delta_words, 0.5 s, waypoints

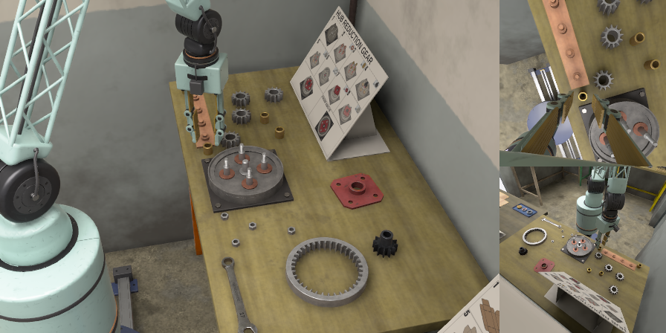R -132 1071 1389, 0 100 0, 97 0 -23, 50. Camera 1938, -1 65 76, 100 1 0

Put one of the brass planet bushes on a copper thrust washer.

R down 23 away 1 close 13
